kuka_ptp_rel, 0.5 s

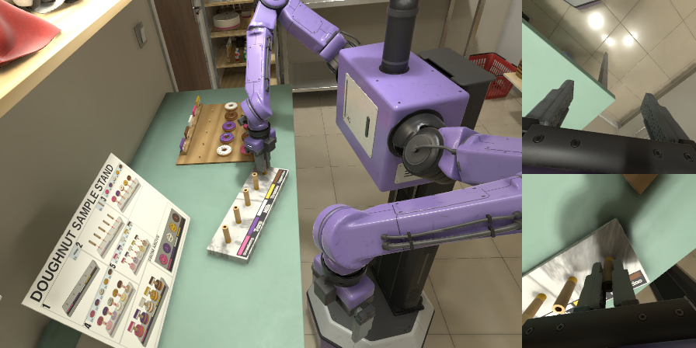R joints 137 28 36 128 -53 -55 -43, 375 -134 61, 0 0 -100, -78 -63 0, 15. L joints 31 125 146 127 89 89 -172, 334 440 171, 0 0 -100, -34 94 0, 94. Torso joints 778. Base. Camera 472 741 780, -7 -76 -65, -98 18 -10

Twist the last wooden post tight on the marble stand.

R: PTP_REL {A1 7.87, A2 -12.88, A3 -7.69, A4 0.26, A5 14.17, A6 13.22, A7 44.59}
R: GRIP(9.4)
L: PTP_REL {A1 0.07, A2 0.03, A3 -0.10, A4 0.08, A5 0.00, A6 -0.08, A7 0.05}
